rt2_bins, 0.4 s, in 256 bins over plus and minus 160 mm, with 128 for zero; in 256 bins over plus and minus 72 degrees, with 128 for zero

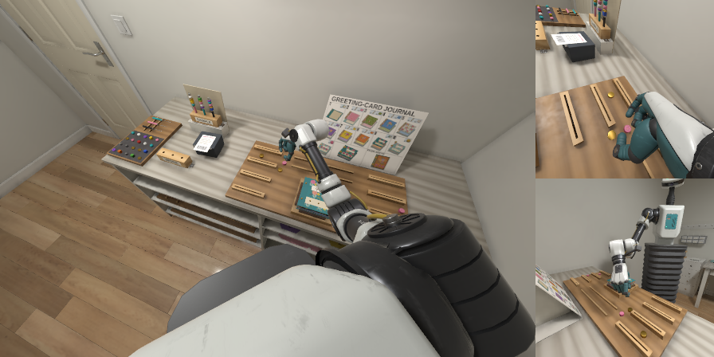R 528 -327 124, -7 32 -95, 99 -10 -11, 19, tips 17 23 106, 17 71 108, 6 43 75, -10 40 66, -21 39 60. Base. Head -25 55. Camera 61 -32 733, 52 -24 -82, -42 -91 0

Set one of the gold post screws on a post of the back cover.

0 128 127 128 128 128 128 205 128 128 128 128 128 128 128 128 128 128 128 128 128 128 128 161 158 128 128 128
